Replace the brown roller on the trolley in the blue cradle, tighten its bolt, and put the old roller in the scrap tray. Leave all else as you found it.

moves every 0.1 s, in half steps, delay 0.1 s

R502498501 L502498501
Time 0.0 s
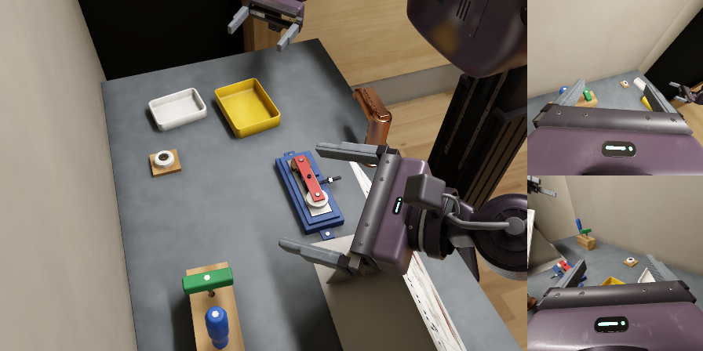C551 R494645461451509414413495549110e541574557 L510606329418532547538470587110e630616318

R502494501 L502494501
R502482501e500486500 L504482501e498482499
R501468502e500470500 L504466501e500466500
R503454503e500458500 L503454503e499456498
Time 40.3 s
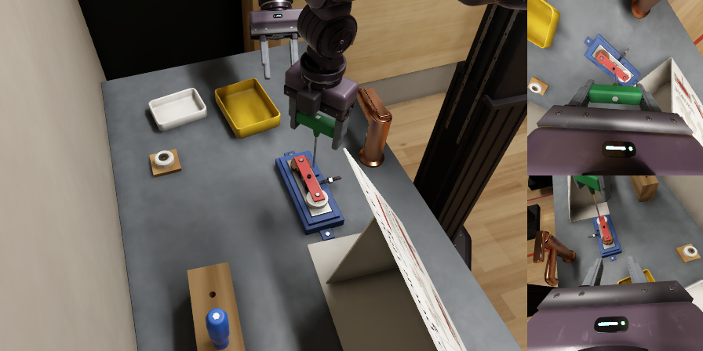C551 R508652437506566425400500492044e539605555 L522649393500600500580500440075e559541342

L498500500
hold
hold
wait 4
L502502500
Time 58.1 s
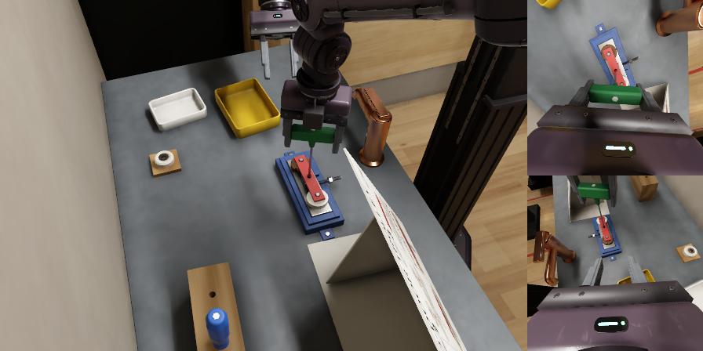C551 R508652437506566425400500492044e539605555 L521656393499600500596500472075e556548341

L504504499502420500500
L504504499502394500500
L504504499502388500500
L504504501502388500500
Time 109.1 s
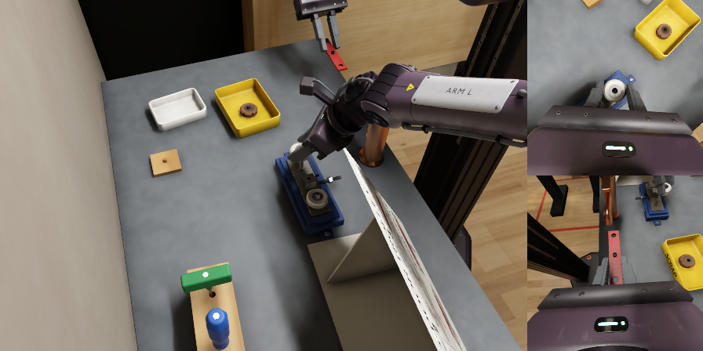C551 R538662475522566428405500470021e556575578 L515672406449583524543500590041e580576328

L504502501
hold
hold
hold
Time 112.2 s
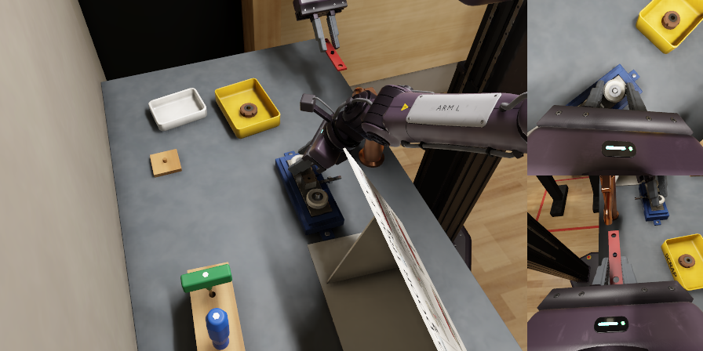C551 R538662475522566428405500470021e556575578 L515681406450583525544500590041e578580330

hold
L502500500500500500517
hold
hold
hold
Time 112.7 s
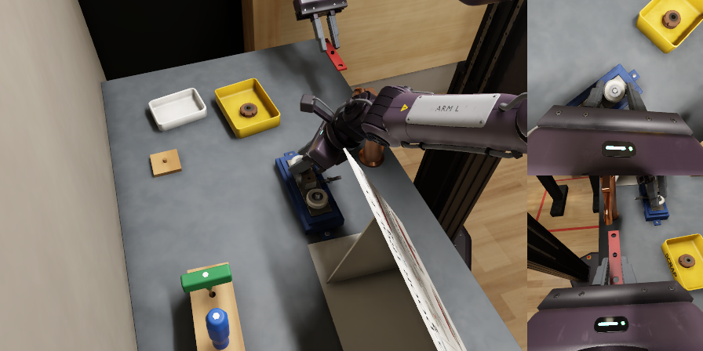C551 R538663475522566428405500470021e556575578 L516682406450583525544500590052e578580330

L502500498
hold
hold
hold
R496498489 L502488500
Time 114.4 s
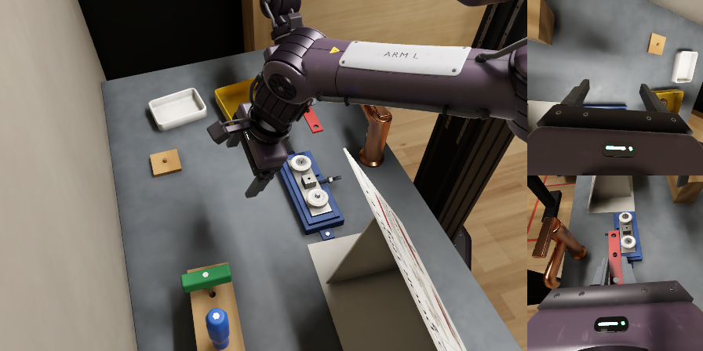C551 R520664422523566429405500470021e535614540 L486658379470594515455472585100e568569332

R501516403498502500500 L465476424510438477504e465486519
R504520410 L467478424506438477500
R506522420 L469478422505438479500
R505524442 L476480421503438480500
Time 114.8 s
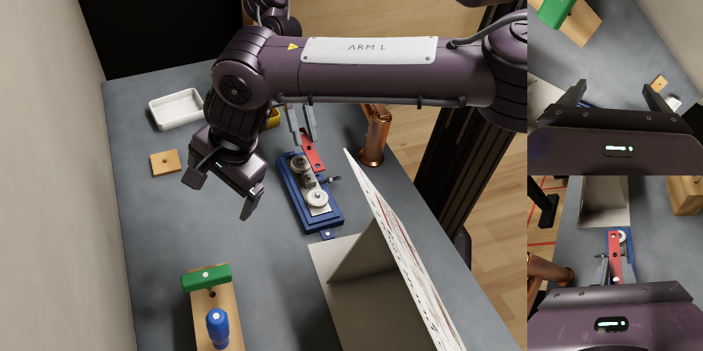C551 R520669401522566428404500471021e531619522 L478653361481598509417479552104e561566337

R505528466 L480482418501438480500
R502524486 L489490415499438482500e449490541
R502516498 L501496413498438484500e451482543
Re503502494 L511500413496444485500e457488540
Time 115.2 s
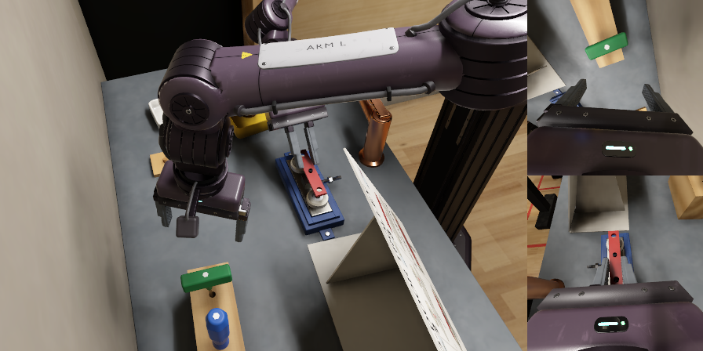C551 R520674396522566428404500471021e531620516 L475651345492600504401491513104e554565342

L518506420496452487500e461502543
R503500505 L520506438495464491500e467510531
L514498464497478495500e478504525
L510500485e485504518
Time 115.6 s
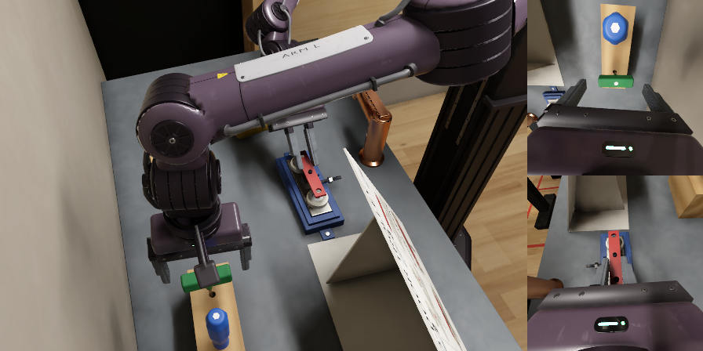C551 R520674396522566428404500471021e532620516 L478653328500600501402500479104e547563349

R502498502 L506498499
hold
hold
hold
hold
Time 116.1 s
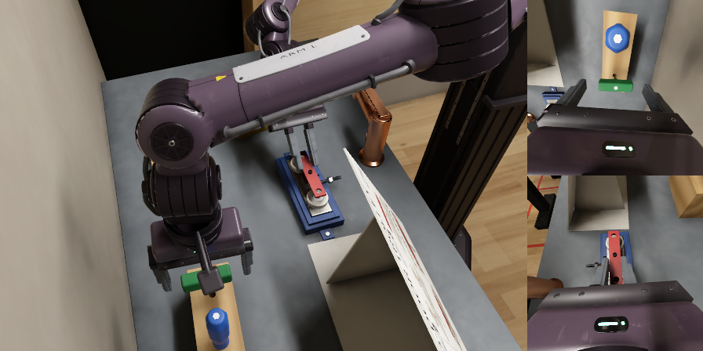C551 R520674396522566428404500471021e532620516 L478653327500600500402500479104e547563349

L507498505
R501496504 L509498507
hold
hold
L505496505
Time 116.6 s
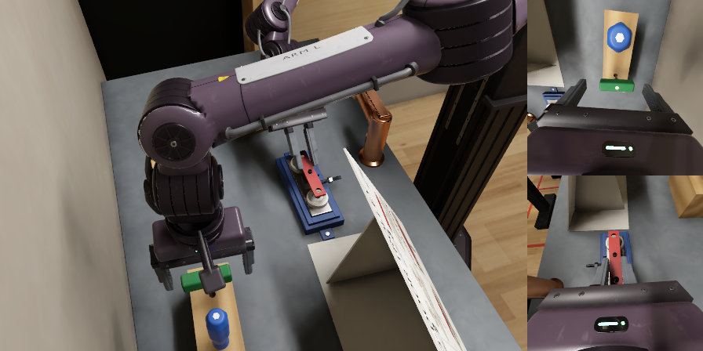C551 R520674396522566428404500471021e532620516 L478653328500600500402500479104e548563348

hold
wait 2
R501500504498498502500
R501504506
R501506506
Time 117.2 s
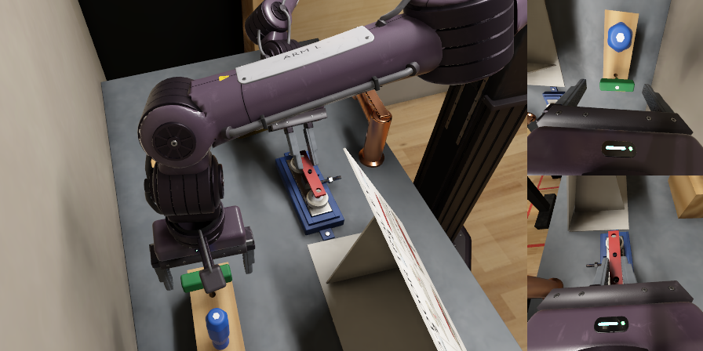C551 R520674397522566428405499470021e532620517 L478653328500600500402500479104e548563348

R501504504
R502502502
R502502502
R502502502
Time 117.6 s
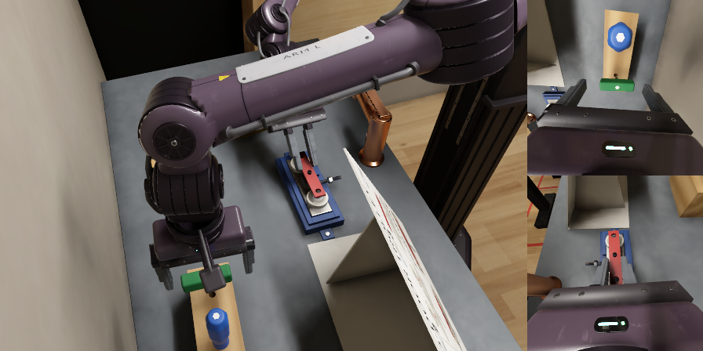C551 R520676397522565428405499470021e532620517 L478653328500600500402500479104e548563348

R502502502
R502502500
R502502502
R502500502
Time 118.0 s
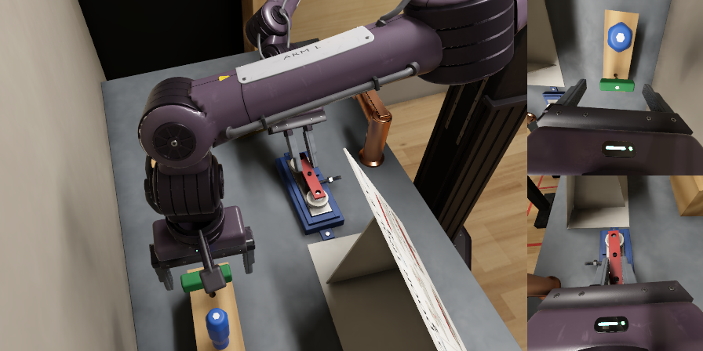C551 R520677397522565428405499470021e532620516 L478653328500600500402500479104e548563348

hold
hold
R502502502
R502506502
R502504502
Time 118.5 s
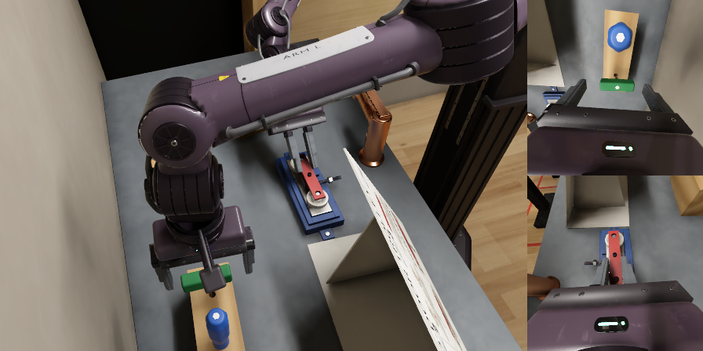C551 R520677397522565428405499470021e532620516 L478653328500600500402500479104e548563348

R502502502
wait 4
R501500504500500500519
hold
hold
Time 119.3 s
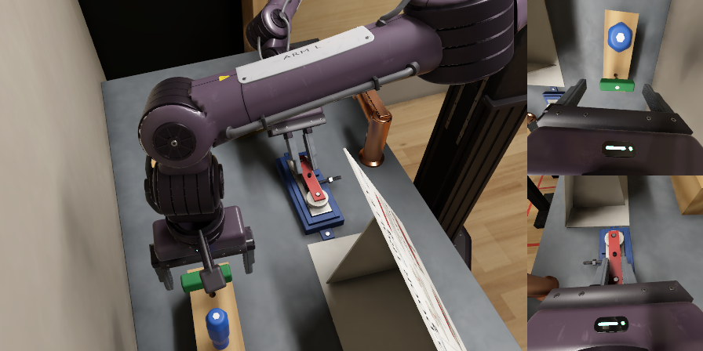C551 R520678397522565427405499470021e532621516 L478653328500600500402500479104e548563348

hold
hold
hold
hold
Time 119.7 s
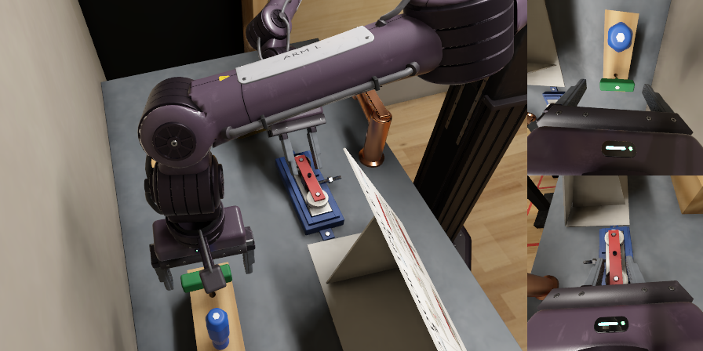C551 R520678397522565428405499470040e532621516 L478653328500600500402500479104e548563348

hold
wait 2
R502488502 L501506508498498500500
R501478504 L498518514498496498495
R498466514500502500500 L495534517496494497500
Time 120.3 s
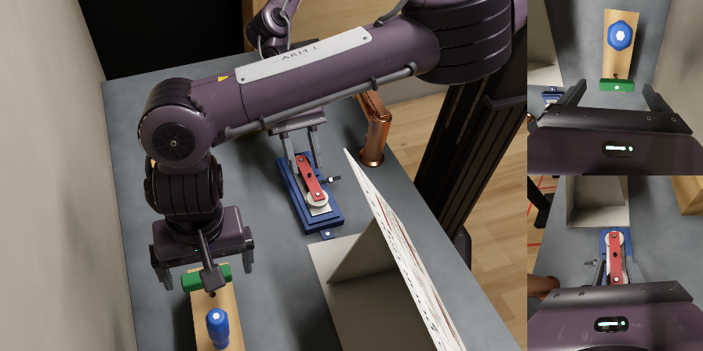C551 R520676397522565428405499470040e532620517 L478655329501600500403500478104e546564350

R494456527500504500503 L495542519496494497488
R486452548502506500500 L500548514498496498500
R482452566502508500504 L501544508
R478454578500512500500 L505532505
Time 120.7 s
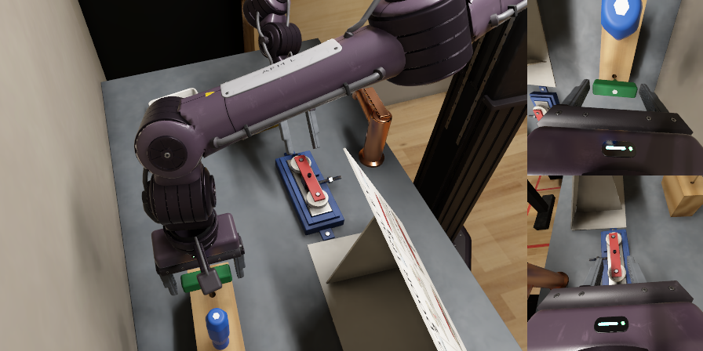C551 R518668404519566427404499474044e531618523 L476664331502600498403502475092e542570356

R475456583500512500500 L507518505498500500460
R474458587500512500500e517476571 L507506505498500500460
R475458585500512498500 L508500503500500502460
R476462577500512498500 L506500503500500502490
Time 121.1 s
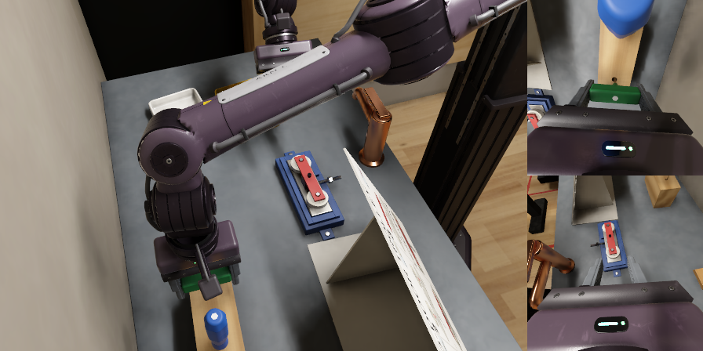C551 R512658423512566426401500483044e534613540 L476668331503600498403502475075e540574361

R477466567500510500500 L506500503500500500490
R484476550498508500500 L506500503500500500490
R491484533
R498492516500502500500
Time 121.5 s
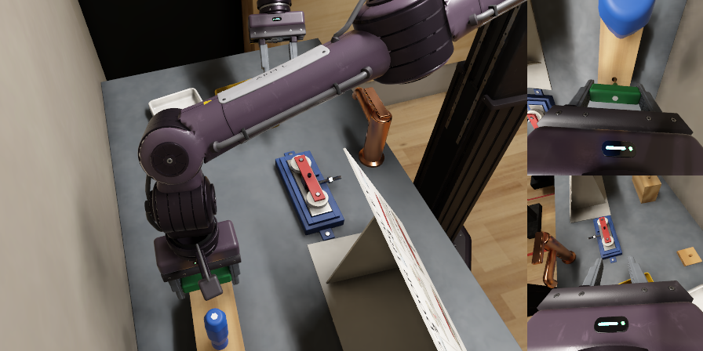C551 R508652437507566425400500490044e539606554 L476668331503600498403502474075e540575362

hold
hold
hold
hold
hold
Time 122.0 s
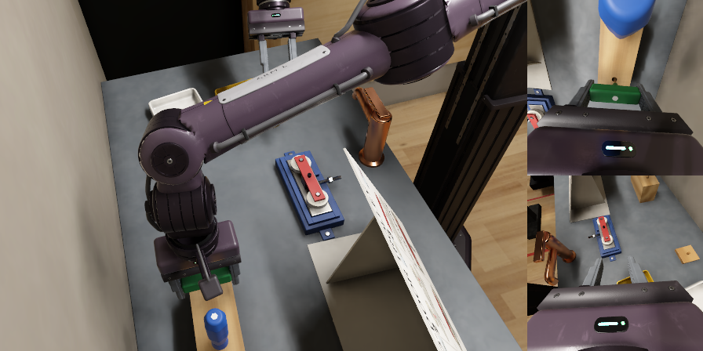C551 R508651437507566425400500491044e539605554 L476668331503600498403502474075e540575362

hold
R500500498
hold
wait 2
L506490503
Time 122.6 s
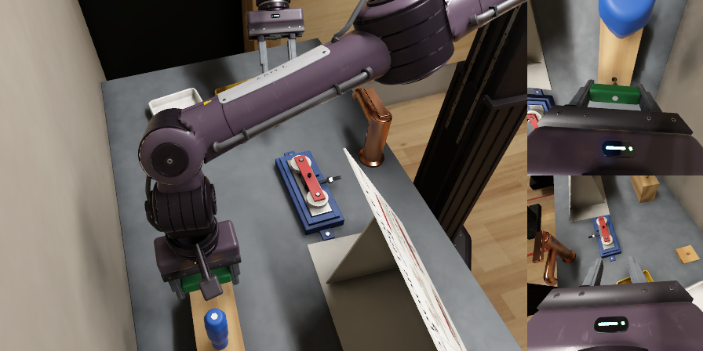C551 R507651437507566425400500491044e539606554 L476668331503600498403502474075e540575361

L506476503
L506452503
L505434505
L505426507
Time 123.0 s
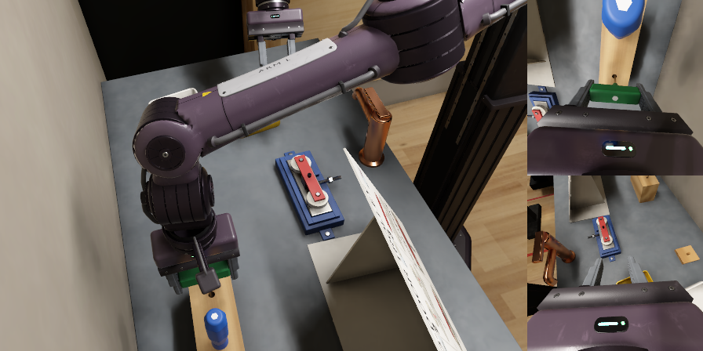C551 R507651437507566425400500491044e539606554 L476661331503600498403502474075e541571358

L509426509500496500500e509452483
L517436521500488500500e518446472
L529446537500480500500e532450462
L542460555500468502500e540450462
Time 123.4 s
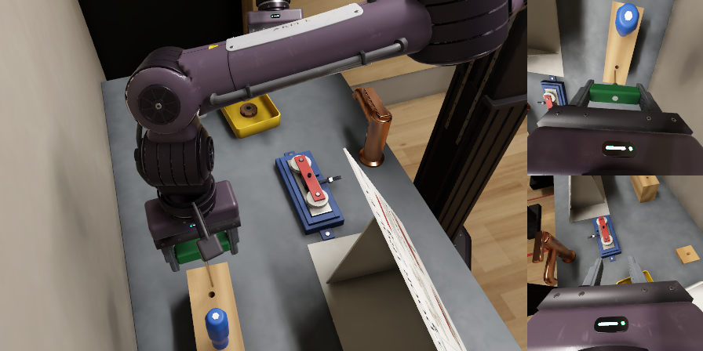C551 R507651437507566425400500491044e539606554 L478646335502600497406501466075e549556347

L554470571502456502500e544460462
L562480582502448502500e544472466
L563486589502446500500e534486475
L565494591502446500500e527484484
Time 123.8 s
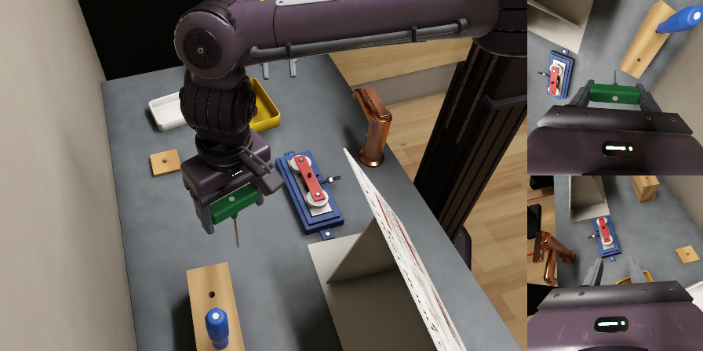C551 R507651437507566425400500491044e539606554 L489641349501600498421499438075e557550340

L563498591502444500500e522488487
L563502591500444500500e513492492
L563504589502444500500e507494497
L563504589502444502500
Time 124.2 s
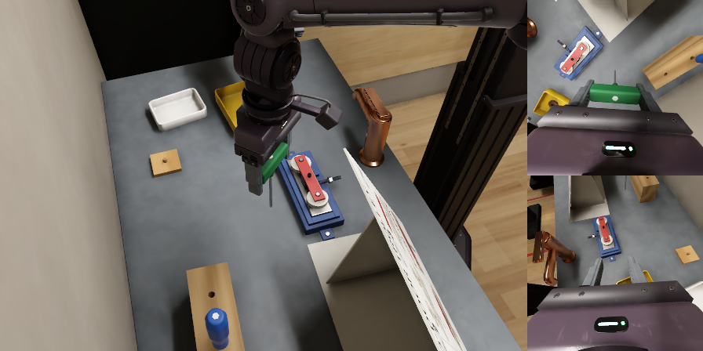C551 R507651437507566425400500491044e539606554 L505641371501600499458499409075e564547336

L564506587502446502500
L562508582502448500500
L555508575502452500500
L541512559502462500500
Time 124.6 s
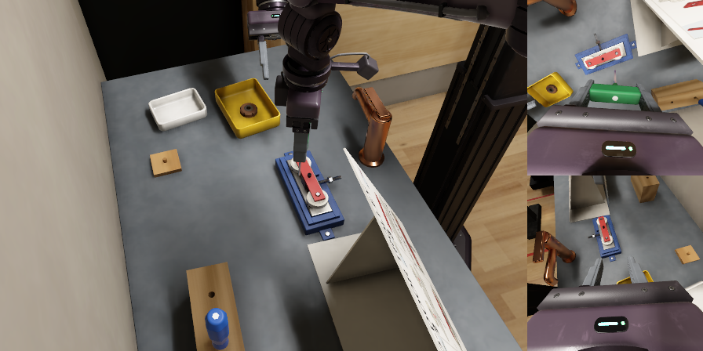C551 R507651437507566425400500491044e539606554 L518643389500600500495500400075e563550336

L528518541502474500500
L515518521500486500500e487508506
L507516507e489504506
Le496502501
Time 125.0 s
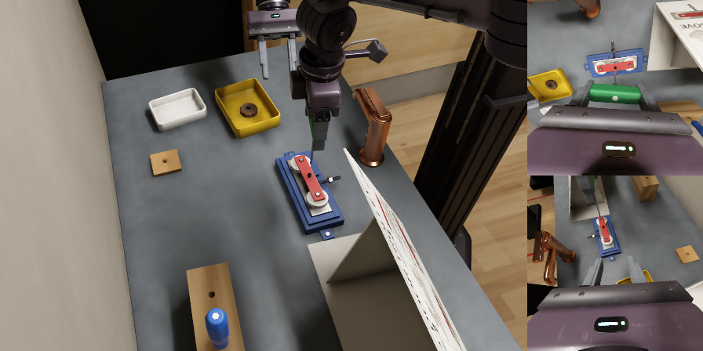C551 R507651437507566425400500491044e539606554 L521647394500600500508500400075e560552338

hold
R504498501
hold
hold
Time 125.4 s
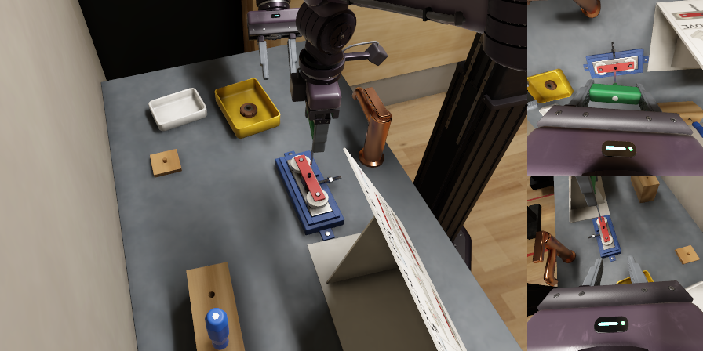C551 R507651437507566425400500491044e539606554 L521647394500600500508500400075e560552338

hold
L500500498
L501500496
hold
hold
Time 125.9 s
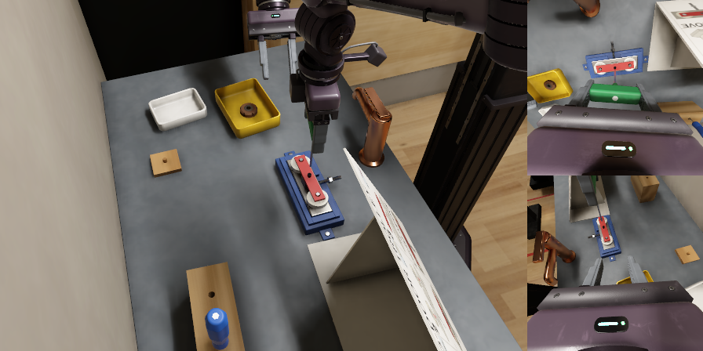C551 R507651437507566425400500491044e539606554 L521648393500600500508500400075e560552338

L502498500
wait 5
L502502500
L502508500502498500500
L504516501
L504518501
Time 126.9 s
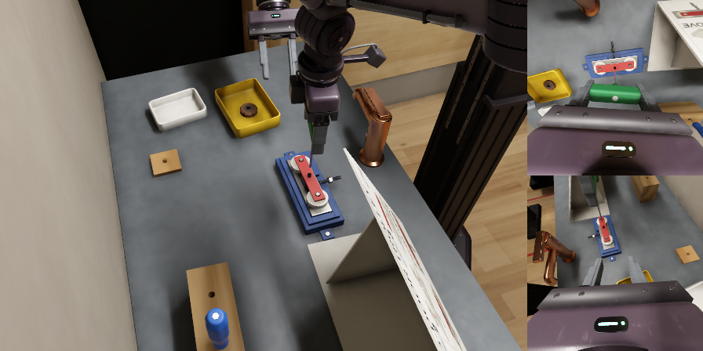C551 R507651437507566425400500491044e539606554 L521649393500600500509500400075e561553337

L504512503
L502506502
L502502500
hold
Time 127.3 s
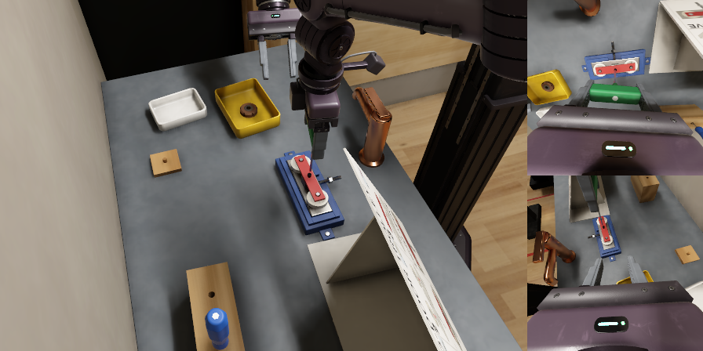C551 R507651437507566425400500491044e539606554 L521652394500600501509501400075e560554338

hold
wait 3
L502500500
L502502500
L502504500
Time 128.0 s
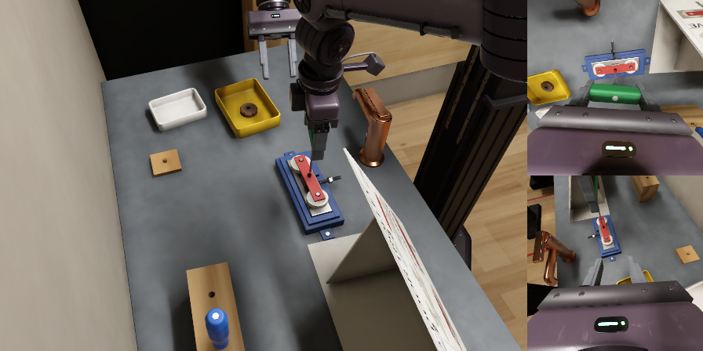C551 R507651437507566425400500491044e539606554 L521652394500600500509500400075e560554337

L500506500
L500508500
L502506500
L504504501
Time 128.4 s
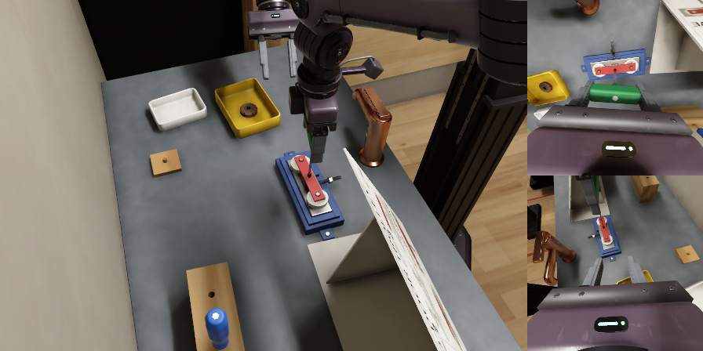C551 R507651437507566425400500491044e539606554 L521654393500600500509500400075e560555338

L504504501
hold
hold
L502502500498514498500
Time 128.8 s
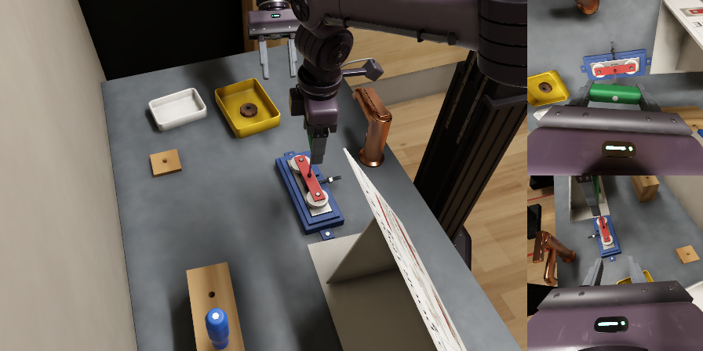C551 R507651437507566425400500491044e539606554 L521655393500600500509501400075e560556338

L502504500498532498500e489490508
L502504500500562500500
L502504500500590500500
L502504500500602500500e490486511
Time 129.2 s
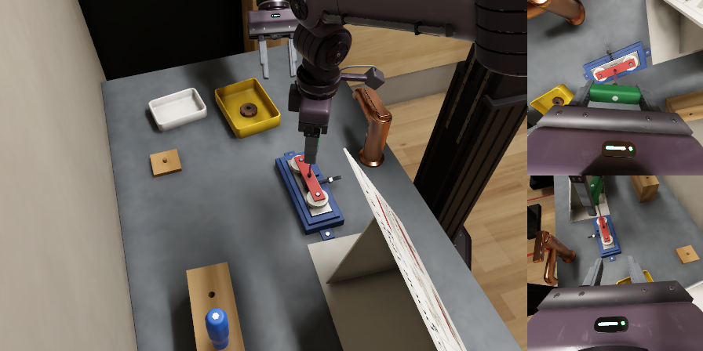C551 R507651437507566425400500491044e539605554 L521655394500600500474500403075e559554339

L502504502500606500500
L504504503500606500500
L504504503500606500500e493484509
L504504501502606500500
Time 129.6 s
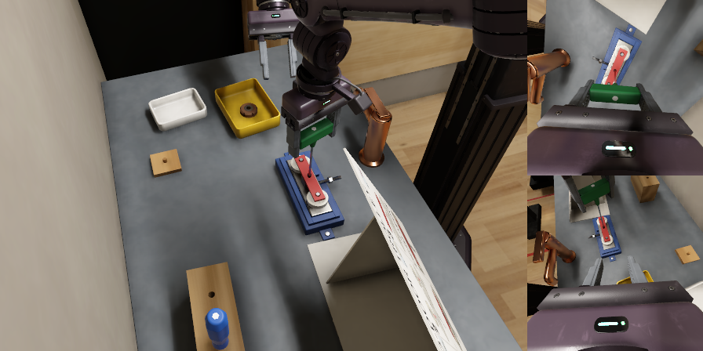C551 R507651437507566425400500491044e539606554 L521655394500600499409500459075e557549341

L504504501502604500500
L504504503500604500500e496504501
L504504503500606500500
L504504503500606500500
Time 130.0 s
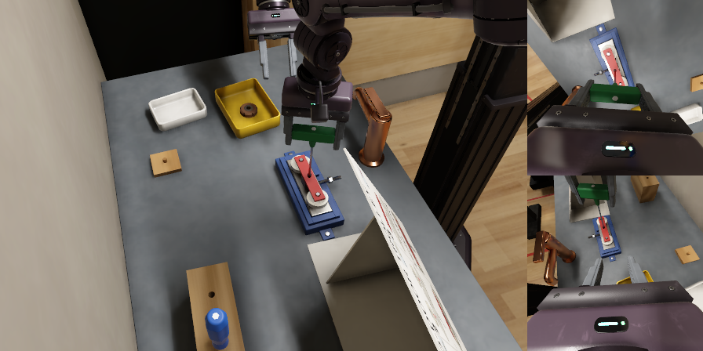C551 R507651437507566425400500491044e539605554 L521655394500600499406500535075e557548341

L504504501502606500500e500504502
L504504501502606498500
L504504501500606498500e498504500
L506504501500606500500e498512500
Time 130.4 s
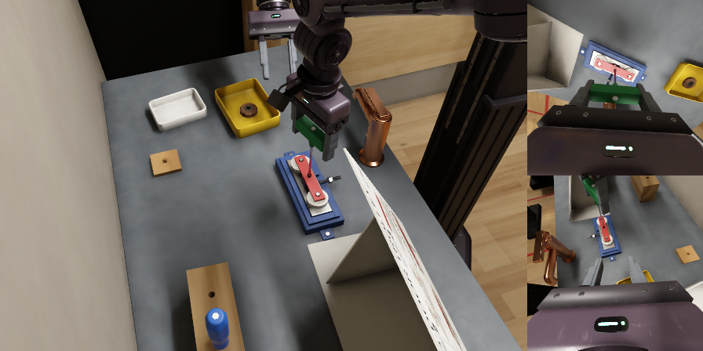C551 R507651437507566425400500491044e539606554 L521655394500600499460501591075e557548341

L506504501502606500500
L504504501502606498500
L504504501500606498500e498506500
L504504501500604500500
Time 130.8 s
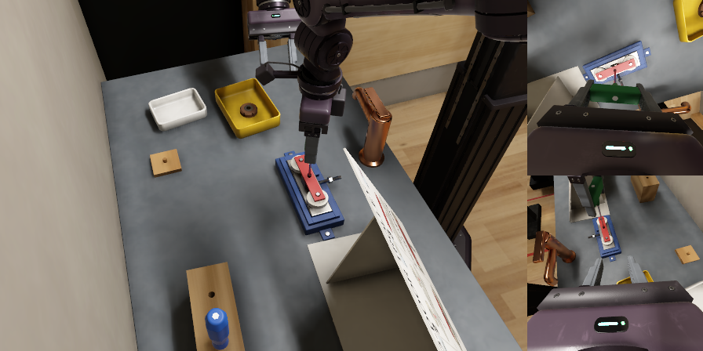C551 R507651437507566425400500491044e539606554 L521655394500600500528500596075e557547341

L504504501500604498500
L504504501500606498500e498506500
L504504499500606498500
L504504499502606500500e500510500
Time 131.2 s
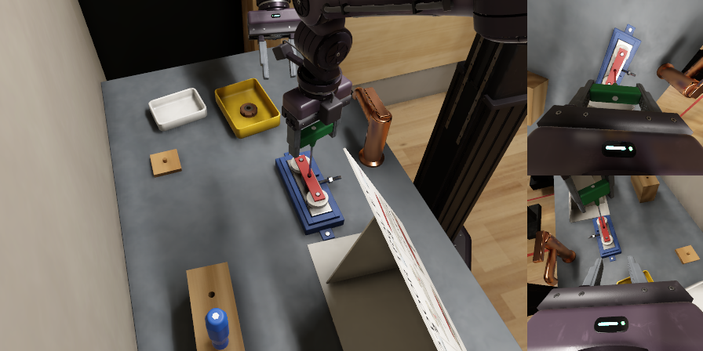C551 R507651437507566425400500491044e539606554 L521655394500600499588500548075e557548341

L504504499500606500500
L504504501500606500500
L502504500500604498500
L502504500500604498500
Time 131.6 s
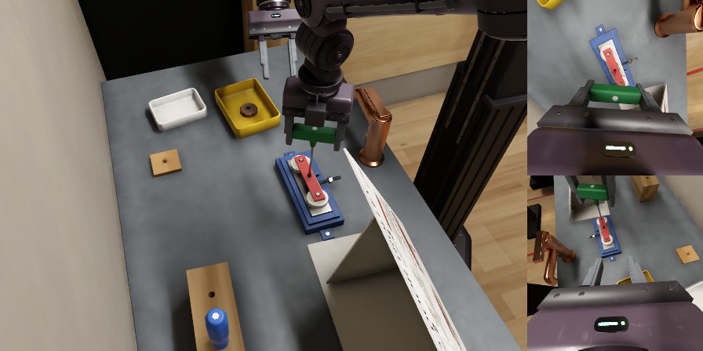C551 R507651437507566425400500491044e539606554 L521655394500600500593500463075e557546342

L502504500500598500500
L504504501500562500500
L504504501500524500500
hold
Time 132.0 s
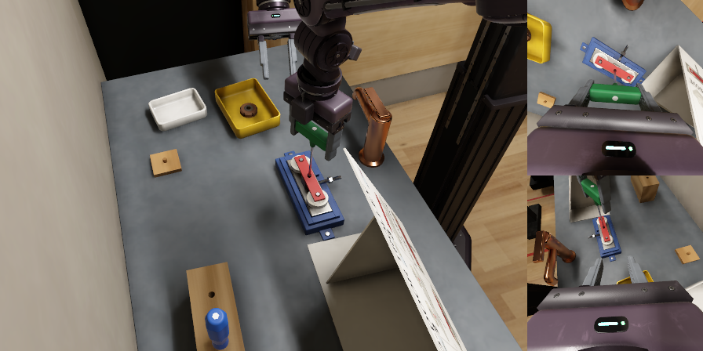C551 R507651437507566425400500491044e539606554 L521655394500600500566500425075e556544343

hold
L504500501500490500500
L504496501500478500500
L502496500500466498500
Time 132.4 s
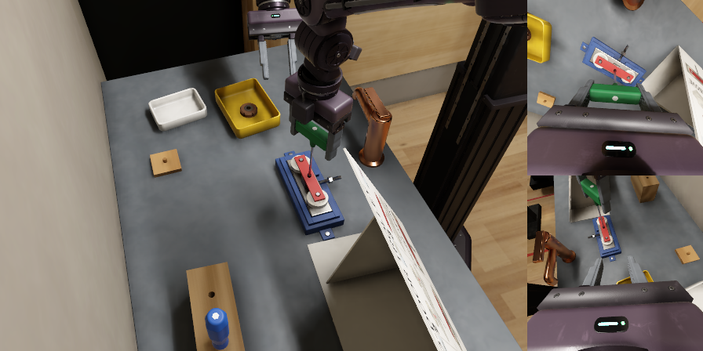C551 R507651437507566425400500491044e539606554 L521655394500600500571500430075e556544342

L502496500500454498500
L504498501500428500500
L504498501500404502500
L504498501502394500500
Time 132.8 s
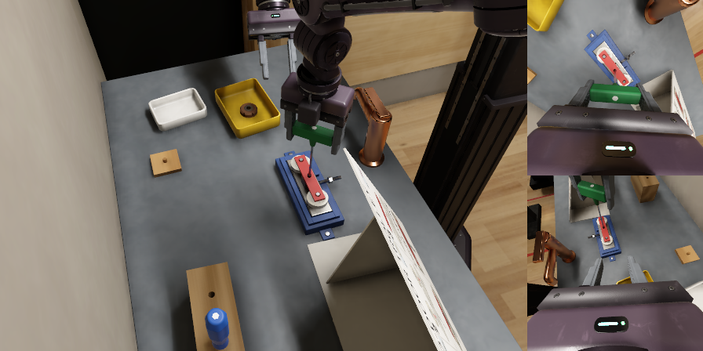C551 R507651437507566425400500491044e539606554 L521654394500600499597500475075e557548341

L504498501502390500500
L504498501502390500500e503516496
L504498501500390500500
L504500503500390500500
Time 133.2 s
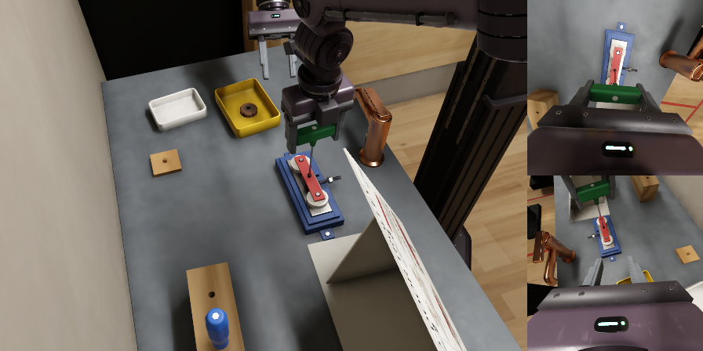C551 R507651437507566425400500491044e539606554 L521654394500600500589500546075e558551339

L504500503500390498500
L504498503502390498500e500514498
L504498503502390500500
L504498503500392500500
